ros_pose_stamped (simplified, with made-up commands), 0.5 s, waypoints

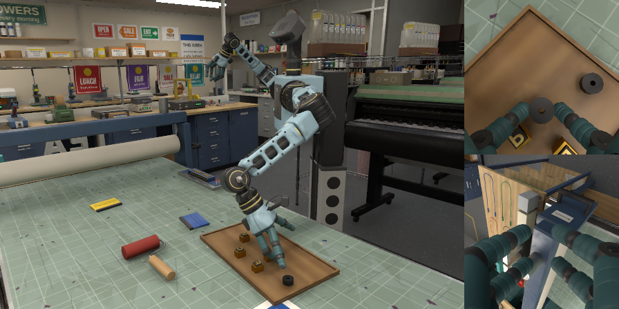R 420 -400 455, 52 -24 -82, -63 54 -56, 18, tips 19 -17 131, 19 17 131, -19 17 131, -19 -17 131. L 193 693 56, -54 17 -82, 29 96 1, 112, tips 19 92 115, 19 -92 115, -19 -19 131, -19 19 131. Base. Camera 318 1440 514, 0 -97 -26, -100 1 -3
right_pose: {position: {x: 0.4203, y: -0.4005, z: 0.4548}, orientation: {x: -0.420, y: 0.856, z: -0.234, w: 0.189}}
right_gripper: {position: 0.0182}
right_thumb: {thumb_x: 0.0186, thumb_y: -0.0172, thumb_z: 0.1313}
right_index: {index_x: 0.0186, index_y: 0.0172, index_z: 0.1311}
right_middle: {middle_x: -0.0186, middle_y: 0.0172, middle_z: 0.1311}
right_ring: {ring_x: -0.0186, ring_y: -0.0165, ring_z: 0.1308}
left_pose: {position: {x: 0.1933, y: 0.6928, z: 0.0556}, orientation: {x: -0.141, y: -0.944, z: -0.047, w: 0.295}}
left_gripper: {position: 0.1117}
left_thumb: {thumb_x: 0.0186, thumb_y: 0.0921, thumb_z: 0.1152}
left_index: {index_x: 0.0186, index_y: -0.0921, index_z: 0.1153}
left_middle: {middle_x: -0.0186, middle_y: -0.0189, middle_z: 0.1310}
left_ring: {ring_x: -0.0186, ring_y: 0.0192, ring_z: 0.1311}
base: {forward: 0.0000, left: 0.0000, turn_left: 0.000}

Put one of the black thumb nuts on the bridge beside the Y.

right_pose: {position: {x: 0.4200, y: -0.4016, z: 0.4546}, orientation: {x: -0.421, y: 0.856, z: -0.234, w: 0.186}}
right_gripper: {position: 0.0184}
right_thumb: {thumb_x: 0.0186, thumb_y: -0.0174, thumb_z: 0.1306}
right_index: {index_x: 0.0186, index_y: 0.0171, index_z: 0.1318}
right_middle: {middle_x: -0.0186, middle_y: 0.0171, middle_z: 0.1318}
right_ring: {ring_x: -0.0186, ring_y: -0.0157, ring_z: 0.1302}
left_pose: {position: {x: 0.2357, y: 0.5947, z: 0.0834}, orientation: {x: -0.026, y: -0.953, z: -0.011, w: 0.300}}
left_thumb: {thumb_x: 0.0186, thumb_y: 0.0925, thumb_z: 0.1155}
left_index: {index_x: 0.0186, index_y: -0.0921, index_z: 0.1146}
left_middle: {middle_x: -0.0186, middle_y: -0.0115, middle_z: 0.1286}
left_ring: {ring_x: -0.0186, ring_y: 0.0124, ring_z: 0.1287}
base: {forward: 0.0001, left: -0.0001, turn_left: 0.000}
